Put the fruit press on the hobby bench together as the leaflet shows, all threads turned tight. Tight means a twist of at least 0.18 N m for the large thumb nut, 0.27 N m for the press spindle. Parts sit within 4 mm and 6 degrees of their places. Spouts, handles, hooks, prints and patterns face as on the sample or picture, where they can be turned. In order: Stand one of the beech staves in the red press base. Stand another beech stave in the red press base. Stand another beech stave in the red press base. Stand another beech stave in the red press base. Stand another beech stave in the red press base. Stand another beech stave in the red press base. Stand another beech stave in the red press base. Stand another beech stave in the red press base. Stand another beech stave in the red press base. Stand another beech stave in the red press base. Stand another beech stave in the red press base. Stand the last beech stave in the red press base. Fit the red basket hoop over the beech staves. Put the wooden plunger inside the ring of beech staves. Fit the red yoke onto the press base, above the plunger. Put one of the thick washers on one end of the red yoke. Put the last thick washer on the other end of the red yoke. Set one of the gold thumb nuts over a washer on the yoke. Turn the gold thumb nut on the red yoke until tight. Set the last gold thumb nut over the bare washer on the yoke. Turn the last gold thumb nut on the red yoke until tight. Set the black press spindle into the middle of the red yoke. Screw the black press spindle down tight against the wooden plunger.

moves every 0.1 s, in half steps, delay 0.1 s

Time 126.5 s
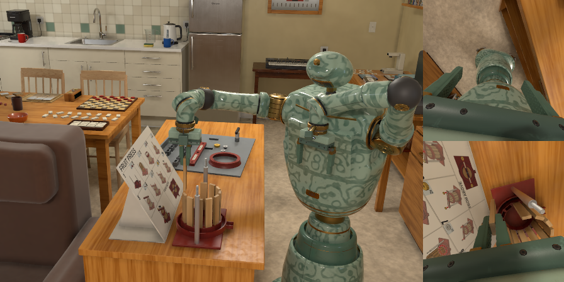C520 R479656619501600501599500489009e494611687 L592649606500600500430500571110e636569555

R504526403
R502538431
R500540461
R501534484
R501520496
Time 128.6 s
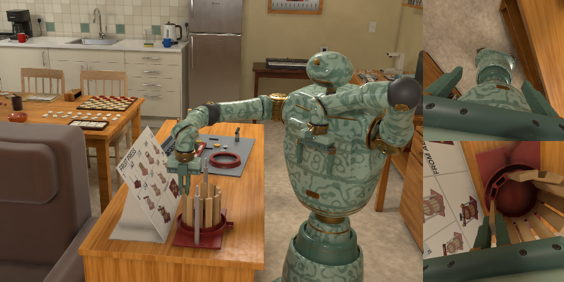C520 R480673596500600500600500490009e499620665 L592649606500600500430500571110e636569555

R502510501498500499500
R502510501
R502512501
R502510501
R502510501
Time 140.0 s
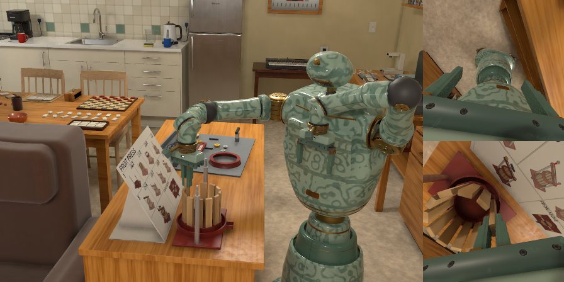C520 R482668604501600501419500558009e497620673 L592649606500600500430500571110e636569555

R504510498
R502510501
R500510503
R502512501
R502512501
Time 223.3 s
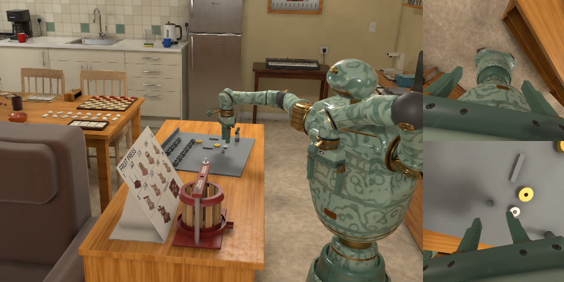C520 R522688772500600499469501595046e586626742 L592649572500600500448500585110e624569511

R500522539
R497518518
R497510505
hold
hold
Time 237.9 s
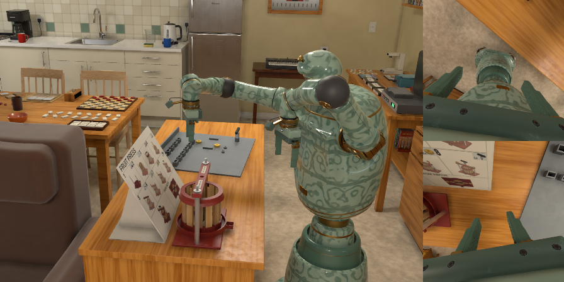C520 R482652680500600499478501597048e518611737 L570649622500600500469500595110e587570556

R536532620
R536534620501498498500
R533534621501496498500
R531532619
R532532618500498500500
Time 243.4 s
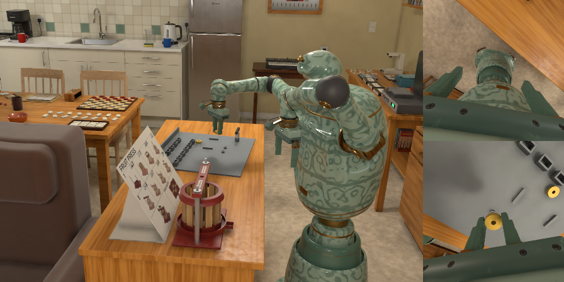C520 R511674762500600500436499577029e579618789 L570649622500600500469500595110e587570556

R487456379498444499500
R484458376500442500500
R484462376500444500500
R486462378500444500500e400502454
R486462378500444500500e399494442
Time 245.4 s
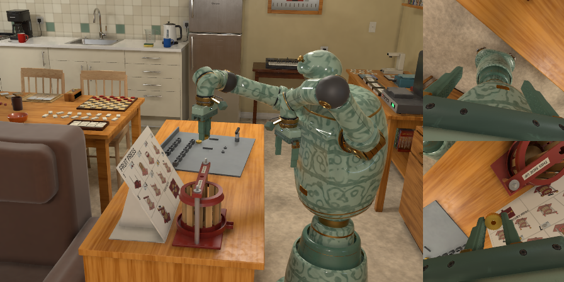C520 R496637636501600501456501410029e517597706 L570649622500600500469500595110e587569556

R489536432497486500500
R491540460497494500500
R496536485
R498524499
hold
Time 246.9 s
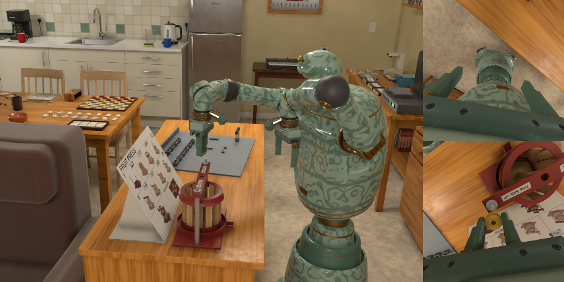C520 R494646623501600499465500406029e518603690 L570649622500600500469500595110e587569556

R511500498502500501500
R512500496
R511500495
R512500494
R513500495
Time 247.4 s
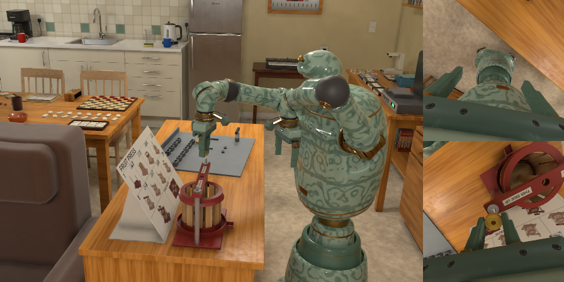C520 R496646623500600500465500406029e518603690 L570649622500600500469500595110e587569556

R512502496
R507504497
R503508500
R502510501
R502512501
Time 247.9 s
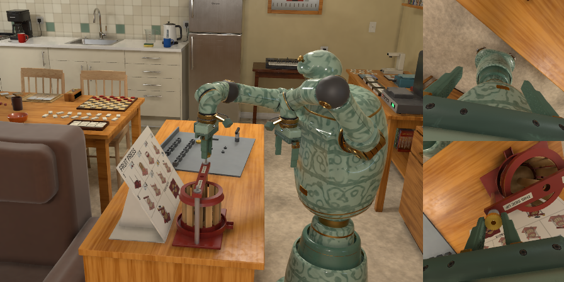C520 R498648622500600500465500406029e518604690 L570649622500600500469500595110e587569556

R502512501
R502512501
R502510501
R503510500
R503510500
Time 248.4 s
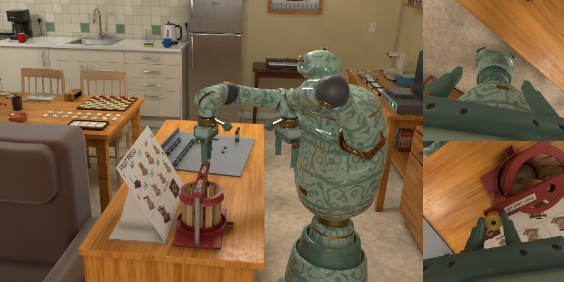C520 R498651622500600500465500406029e517606690 L570649622500600500469500595110e587569556

R502498501
R503498500
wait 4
R503498500500504500500
R503498500500526500500
R502498501500554500500
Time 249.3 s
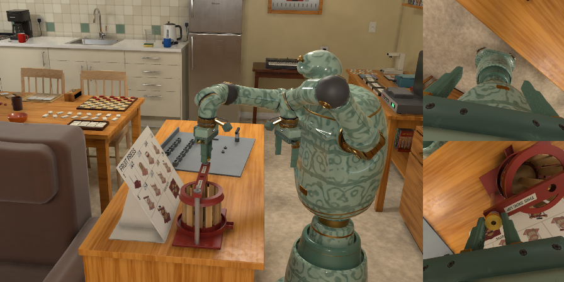C520 R498651622500600500464500407029e517606690 L570649622500600500469500595110e587569556

R502498501498584499500
R503498502497606500500
R503498502497618500500e496524499
R503498502497620500500
R504498501497620500500
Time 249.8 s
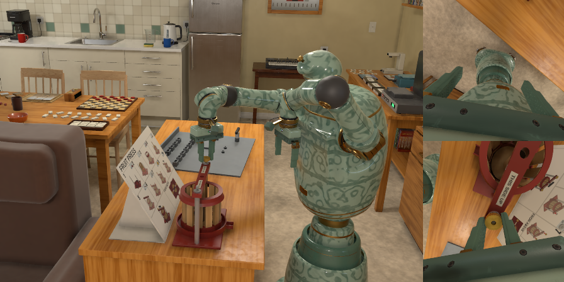C520 R498651622500600501410500457029e517609690 L570649622500600500469500595110e587570556

R504498501497620500500
R504498501497620500500
R504498501498620499500e500506500
R504498501498620499500
R504498501498620499500e501500498
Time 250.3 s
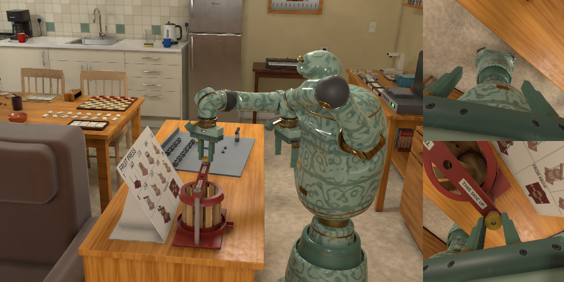C520 R498651622500600500414500551029e517613689 L570649622500600500469500595110e587570556

R504500501498620499500e500498503
R504500501497620500500
R504500501498620499500e500500500
R504498501498620499500
R504498501497620500500e500500500
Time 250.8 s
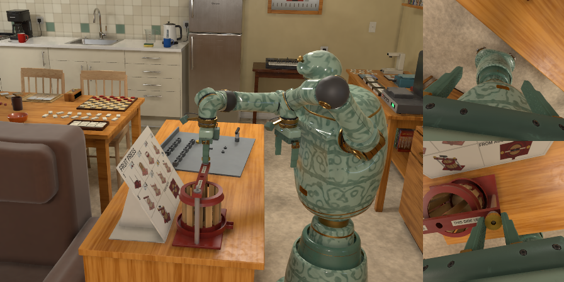C520 R498652622500600501515500599029e517613689 L570649622500600500469500595110e587569556

R504498501497620500500e499498502
R504498501496620499500
R504498501496620499500e498502503
R504498501497620500500e500496500
R503498500498618499500
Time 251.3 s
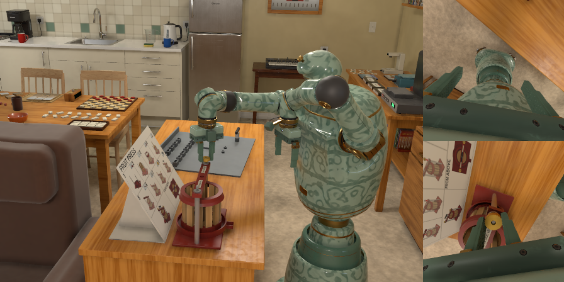C520 R498652622500600500594500534029e516613689 L570649622500600500469500595110e587570556

R503498500498606499500
R503498500497588500500
R503498500498552499500
hold
R503498500500504500500
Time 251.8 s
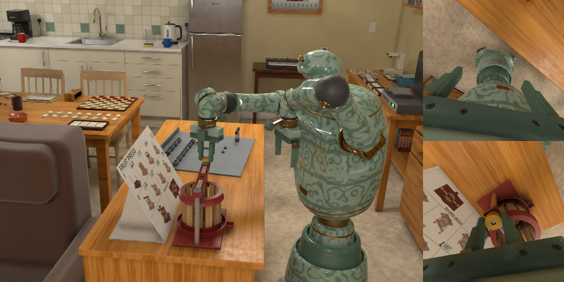C520 R498652622500600500589500455029e517615688 L570649622500600500469500595110e587569556

hold
hold
R503498500500474500512
R503498500500444500500
R503498500500414500500
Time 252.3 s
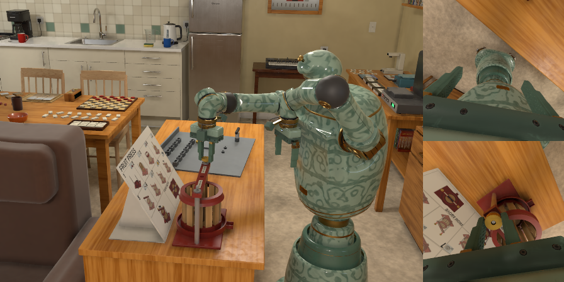C520 R498652622500600500590500457030e517615688 L570649622500600500469500595110e587569556

R502500501502396501500
R500500503502388501500
R500498500503386500500
R500498500503384500500
R502498501502384501500
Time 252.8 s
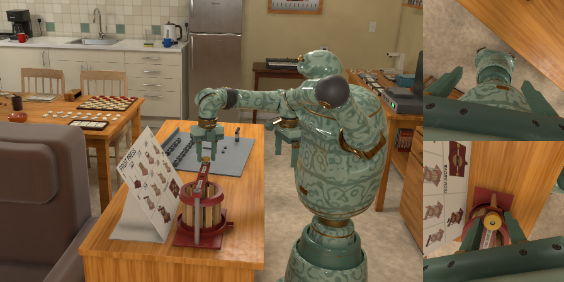C520 R498652622500600500590500544041e517610690 L570649622500600500469500595110e587569556

R502498501500386500500
R502498501501386498500
R500498500502384501500
R500500500502384501500
R500498500502386501500e502490501
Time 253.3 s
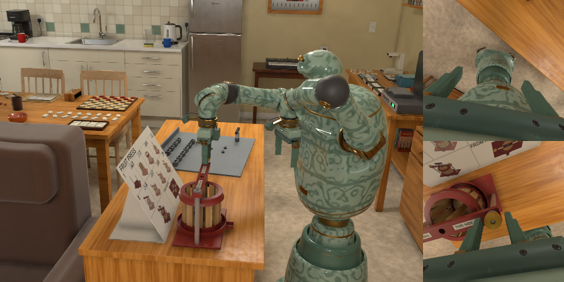C520 R498652622500600500507500600041e518605690 L570649622500600500469500595110e587569556

R502498501503386500500
R502498501503384500500
R500498500500384500500
R502500501500384500500
R502498501502384501500
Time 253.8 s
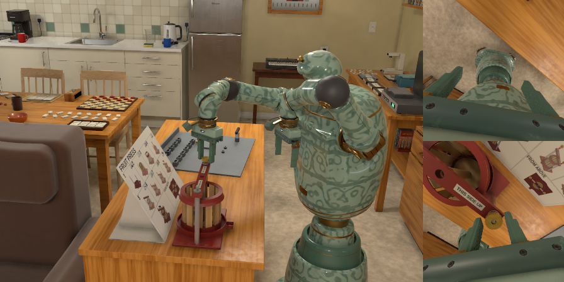C520 R498652622500600500418500557041e518601691 L570649622500600500469500595110e587570556

R500498500503386500500
R500498500503386500500
R502498501503384500500
R502500501500384500500
R502500501501386498500
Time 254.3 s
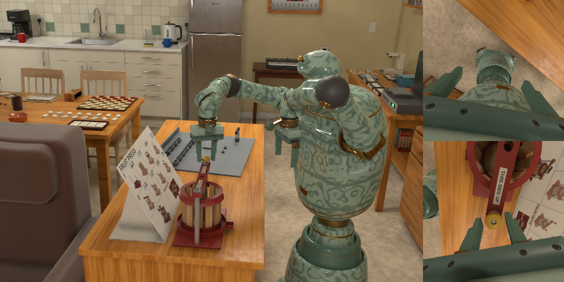C520 R498651622500600501409500458041e519598690 L570649622500600500469500595110e587570556

R500498500503384500500e501500498
R501498498502384501500
R502500501502388501500
R502498501503398500500
R502498501503416500500
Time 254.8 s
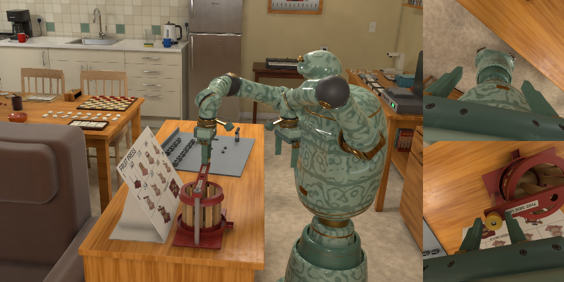C520 R498652622499600500489500401041e520597691 L570649622500600500469500595110e587570556

R501500498500450500500
hold
hold
R502498501
R502498501500504500460
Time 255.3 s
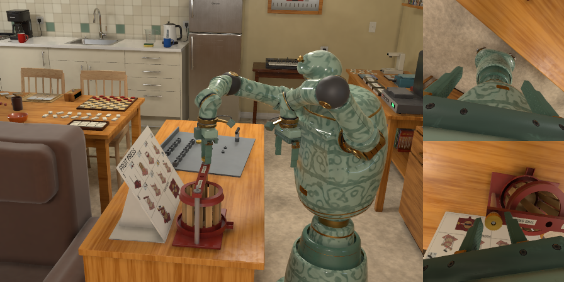C520 R498652622500600500528500404041e520596691 L570649622500600500469500595110e587570556

R502498501500524500500
R502498501500552500500
R502498501498582499500
R502498501498604499500
R500498503497614500500
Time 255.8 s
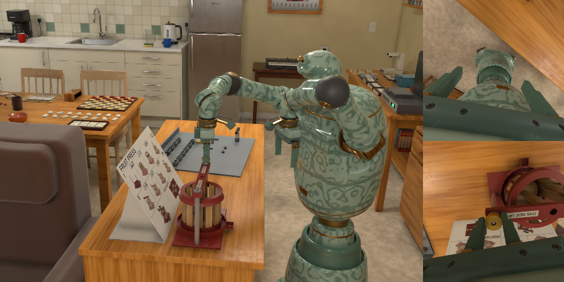C520 R498652622500600500495500400029e520596690 L570649622500600500469500595110e587570556

R500498503497614500500
R500498503497616500500
R500498503499616502500
R502498504499616502500
R502498504499616502500e494516501
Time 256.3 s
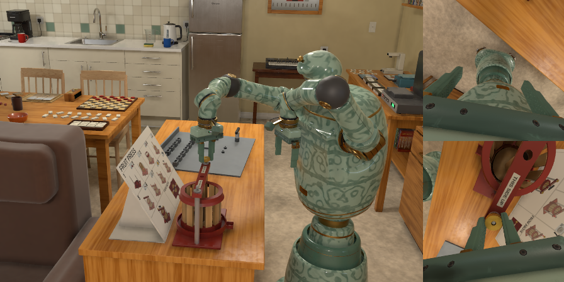C520 R498652622500600500417500444029e519598690 L570649622500600500469500595110e587570556

R502498504497616500500
R502498504497616500500
R505498503498616499500
R505498503498616499500
R505498503498616499500
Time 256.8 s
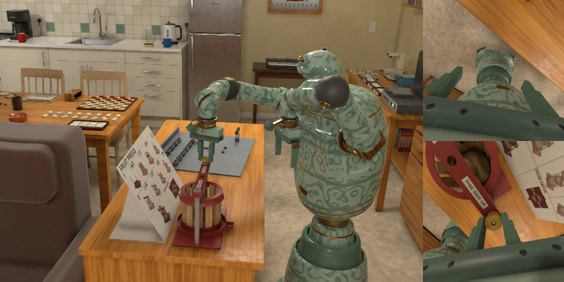C520 R498652622500600500415500552029e518601691 L570649622500600500469500595110e587569556

R505498503498616499500
R505498503498616499500
R506498502498614499500
R506498502498614499500e497520498
R506498502498616499500
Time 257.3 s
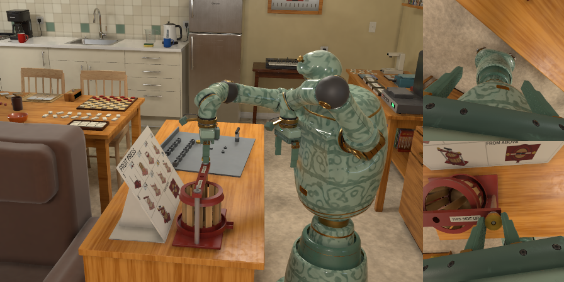C520 R498652622499600500501500600029e518604691 L570649622500600500469500595110e587570556

R504498501498616499500
R504498501497616500500
R504498501497616500500
R504498501497616500500
R504498501497614500500
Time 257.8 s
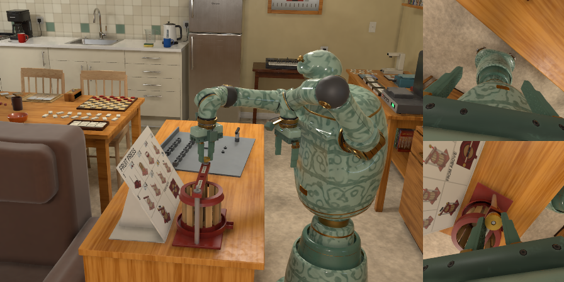C520 R498652622500600501587500549029e517609690 L570649622500600500469500595110e587569556

R504498501497612500500
R503498500497602500500e499526494
R503498500497584500500
R503498500498550499500
hold
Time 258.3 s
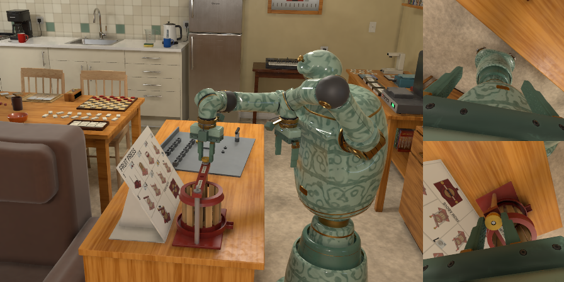C520 R498652622500600501592501460029e517614689 L570649622500600500469500595110e587569556

hold
hold
R503498500500476500512
R503498500500446500500
R502498501500416500500
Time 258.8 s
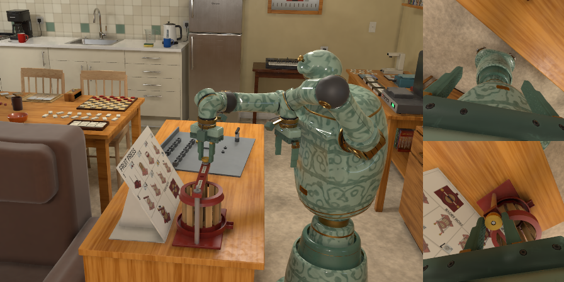C520 R498652622500600501591500458041e517614689 L570649622500600500469500595110e587569556

R500498500500398500500
R500498500502388501500
R502498501502384501500
R502498501503384500500
R500500500503386500500
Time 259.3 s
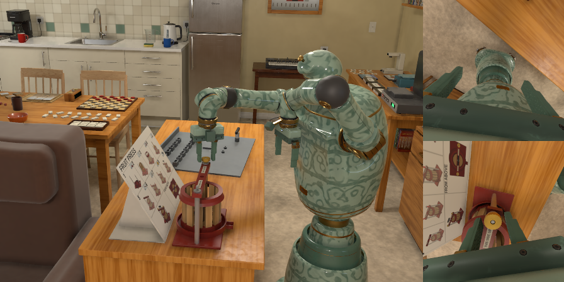C520 R498652622500600500590500544041e517609690 L570649622500600500469500595110e587569556

R500500500502386501500
R502498501500384500500
R502498501501384498500e502488504
R502498501503384500500
R500498500502386501500
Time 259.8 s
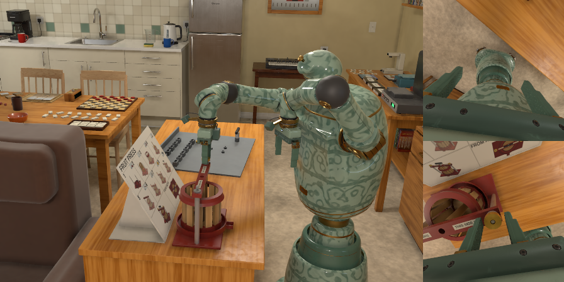C520 R498652622500600500507500600041e517605691 L570649622500600500469500595110e587569556

R500498500502386501500
R502498501500384500500
R502500501501384498500
R500500500503386500500
R500498500502386501500e501496498
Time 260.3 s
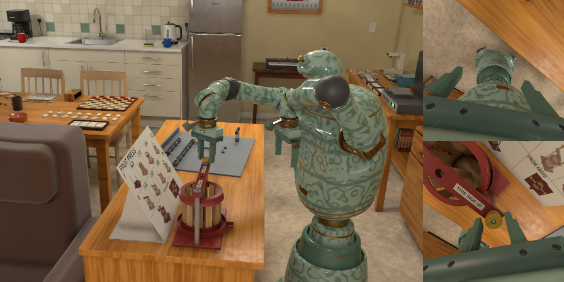C520 R498652622500600500418500557041e518601691 L570649622500600500469500595110e587569556

R503498500502384501500
R502498501501384498500
R502500501501384498500
R500498500500384500500
R500498500502384501500
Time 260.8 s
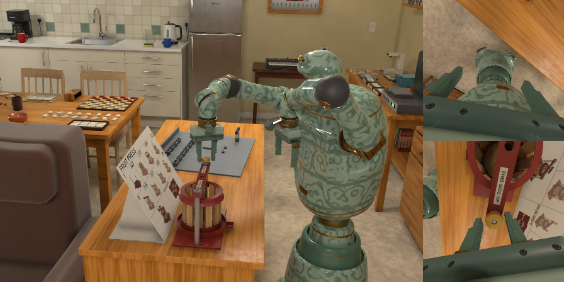C520 R498652622500600500409500458041e519599691 L570649622500600500469500595110e587569556

R502498501503386500500
R502500501503386500500
R500500500502388501500
R502500501500398500500
R502498501501416498500
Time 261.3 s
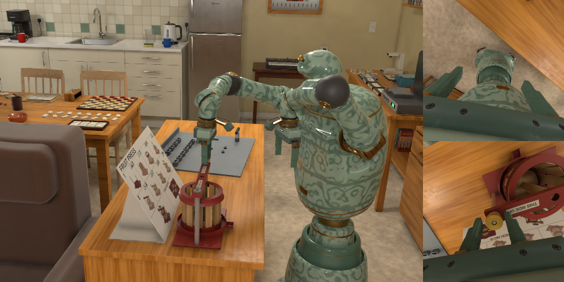C520 R498652622500600500489500401041e520596691 L570649622500600500469500595110e587569556

R502498501501450498500
R501498498502480501500
hold
hold
R499498502498526499460
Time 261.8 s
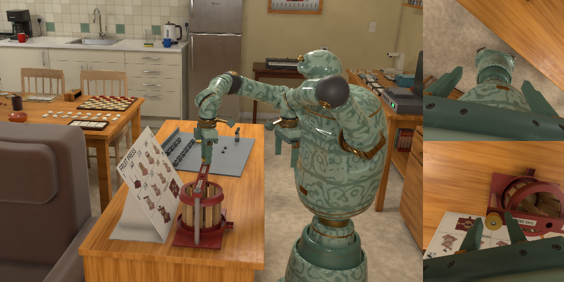C520 R498652622500600501529501404041e520595690 L570649622500600500469500595110e587569556

R499500502498556499500
R500500500497584500500
R500500500499604502500e496512502
R502500501497614500500
R500500503497616500500
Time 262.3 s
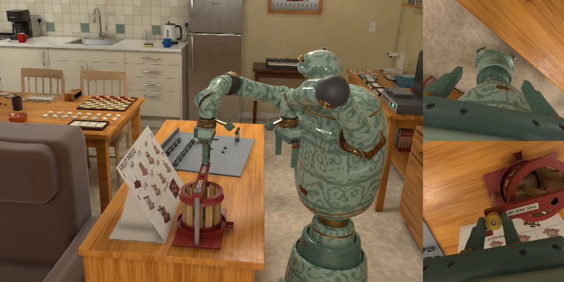C520 R498652622500600500475500403029e520596690 L570649622500600500469500595110e587569556

R500500503498616499500
R500500503498616499500
R500500503497614500500
R500500503499616502500
R503500502500616500500
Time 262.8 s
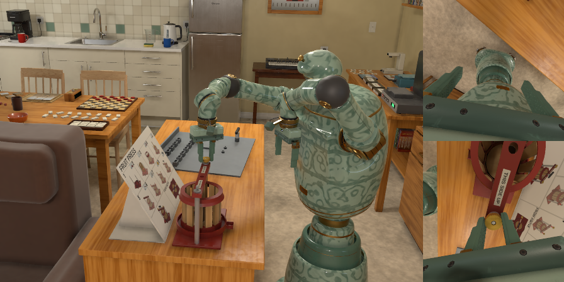C520 R498652622500600500404500472029e519599691 L570649622500600500469500595110e587569556

R503500502498616499500e494516501
R503500502498616499500
R503500502498616499500
R503500502500616500500
R503500502498614499500
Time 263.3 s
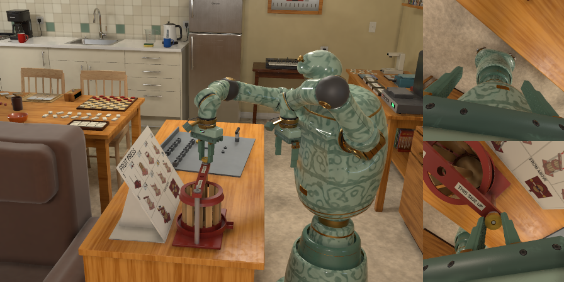C520 R498652622500600500427500569029e518602691 L570649622500600500469500595110e587569556

R503500502497614500500
R503500502497616500500
R504500501498616499500e496522499
R504498501498616499500
R504498501498616499500
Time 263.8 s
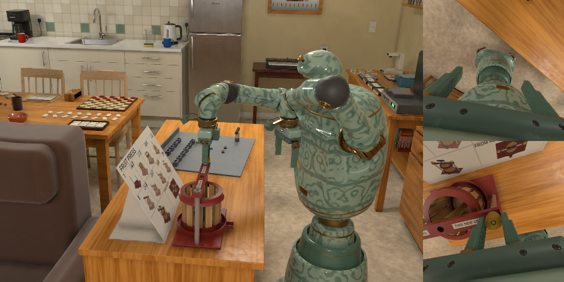C520 R498652622499600500512500599029e517605690 L570649622500600500469500595110e587570556

R503498500496616499500
R503498500496614499500
R503498500497614500500
R503498500497616500500
R503498500497614500500e498526499
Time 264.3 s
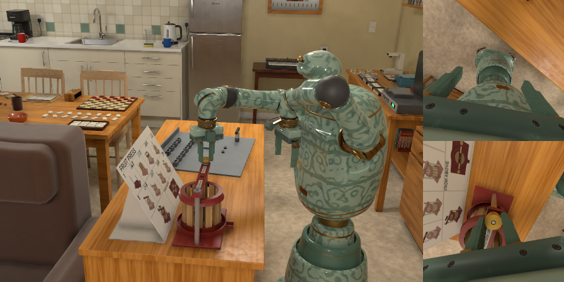C520 R498652622500600501595500531029e517609690 L570649622500600500469500595110e587570556

R503498500497602500500
R503498500497584500500
R503498500497550500500
hold
R503498500500502500500
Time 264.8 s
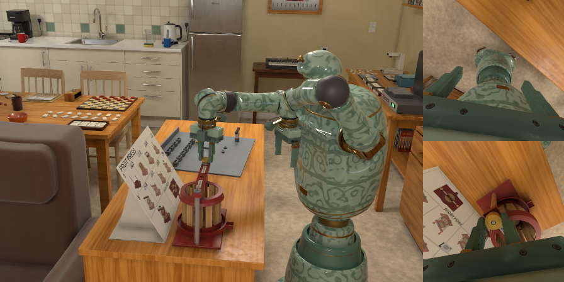C520 R498652622500600500588500453029e516614689 L570649622500600500469500595110e587569556

hold
hold
R503498500500474500513
R503498500500446500500
R502498501502416501500
R500498503502396501500
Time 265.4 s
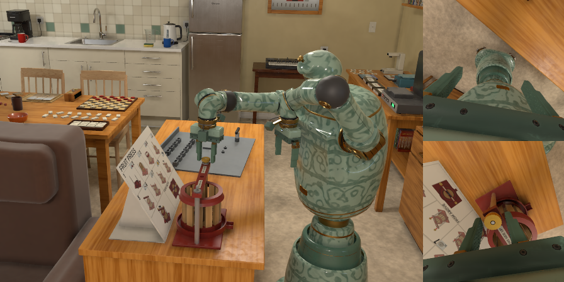C520 R498652622500600500595500469041e516613689 L570649622500600500469500595110e587569556

R502500501503388500500
R502500501503386500500
R502500501503384500500
R500498500500384500500
R500498500500386500500e500492503
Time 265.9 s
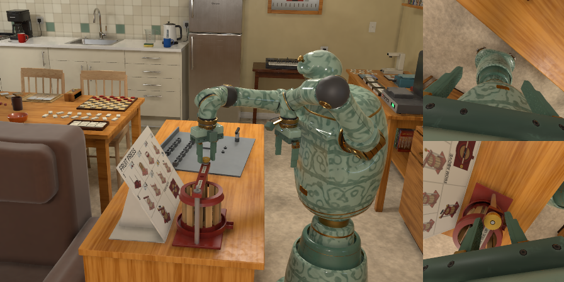C520 R498652622500600501579499562041e517608690 L570649622500600500469500595110e587569556

R500498500502386501500
R502500501502386501500
R502498501502384501500
R502498501502384501500
R500498500503384500500
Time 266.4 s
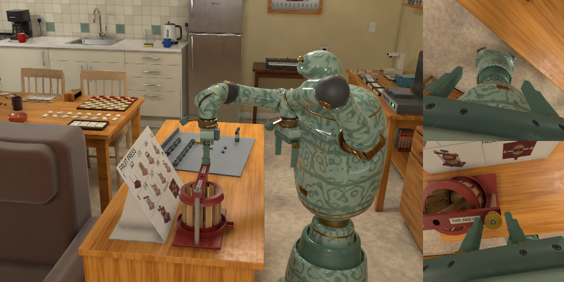C520 R498652622500600500487500599041e517604691 L570649622500600500469500595110e587570556

R500498500501386498500
R500498500501386498500
R502498501500384500500
R502498501502384501500
R502500501502386501500
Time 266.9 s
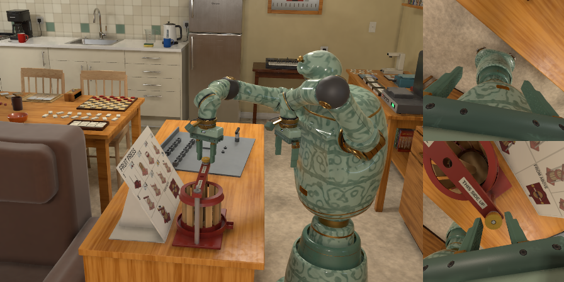C520 R498652622500600500408500539041e519600691 L570649622500600500469500595110e587570556

R500500500502386501500
R500500500500384500500
R502498501501384498500
R502498501503386500500e502498501
R500498500502386501500
